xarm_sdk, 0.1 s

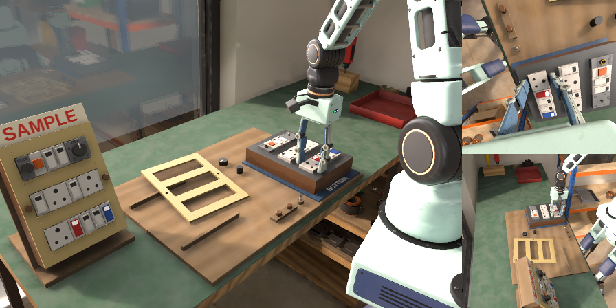R 332 -215 86, 0 0 -100, 98 -18 0, 54. Base. Camera -5 668 611, 48 -73 -49, -83 -56 2
arm.set_servo_cartesian([331.6, -214.9, 86.1, 179.9, 0.0, 79.5])
arm.set_gripper_position(332)
base.move(0.0, 0.0, 0.0)

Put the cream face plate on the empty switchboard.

arm.set_servo_cartesian([331.6, -214.9, 89.1, 179.9, 0.1, 79.5])
base.move(-0.1, -0.1, 0.0)
